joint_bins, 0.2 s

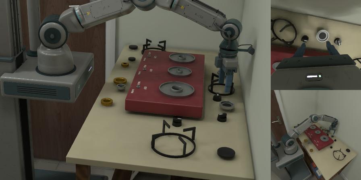R joints -10 62 -28 53 26 70 -28, 743 -21 914, 0 0 -100, 24 -97 0, 73. Torso joints 522. Base. Camera 597 -1652 1627, -11 90 -42, 99 14 3

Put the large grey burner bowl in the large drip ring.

139 142 130 108 128 132 127 170 128 128 128 128
